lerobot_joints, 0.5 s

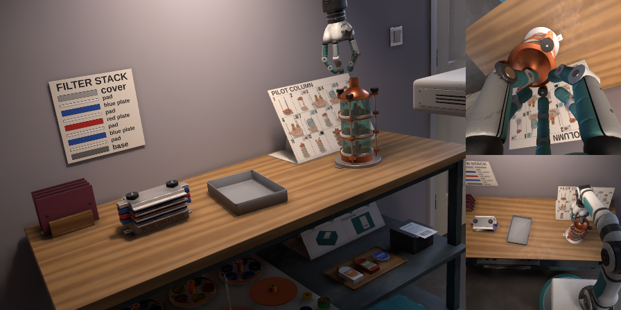R joints -8 18 104 -5 61 0, 554 57 336, -4 -8 -100, 98 19 -6, 35, tips 0 -25 147, 24 -8 146, 15 21 147, -15 21 147, -24 -8 146. Torso joints 797. Base. Camera -537 1117 515, 84 -46 -28, -51 -85 -12
{"j1.pos": -8.5, "j2.pos": 17.7, "j3.pos": 104.2, "j4.pos": -4.6, "j5.pos": 61.3, "j6.pos": -0.2, "grip.pos": 22, "thumb_x.pos": 0.0, "thumb_y.pos": -24.9, "thumb_z.pos": 146.7, "index_x.pos": 23.8, "index_y.pos": -7.9, "index_z.pos": 146.4, "middle_x.pos": 15.2, "middle_y.pos": 20.6, "middle_z.pos": 146.8, "ring_x.pos": -15.1, "ring_y.pos": 20.6, "ring_z.pos": 146.6, "little_x.pos": -24.2, "little_y.pos": -7.6, "little_z.pos": 146.3, "t1.pos": 797.0, "forward.pos": 0.0, "left.pos": 0.0, "turn_left.pos": 0.0}

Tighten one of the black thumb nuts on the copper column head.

{"j1.pos": -5.2, "j2.pos": 25.0, "j3.pos": 95.3, "j4.pos": -2.1, "j5.pos": 66.7, "j6.pos": -59.2, "grip.pos": 22, "thumb_x.pos": 0.0, "thumb_y.pos": -24.7, "thumb_z.pos": 146.4, "index_x.pos": 23.9, "index_y.pos": -7.9, "index_z.pos": 146.3, "middle_x.pos": 15.2, "middle_y.pos": 20.8, "middle_z.pos": 146.8, "ring_x.pos": -15.2, "ring_y.pos": 20.1, "ring_z.pos": 146.7, "little_x.pos": -24.5, "little_y.pos": -7.4, "little_z.pos": 146.2, "t1.pos": 797.0, "forward.pos": 0.0, "left.pos": 0.1, "turn_left.pos": 0.0}
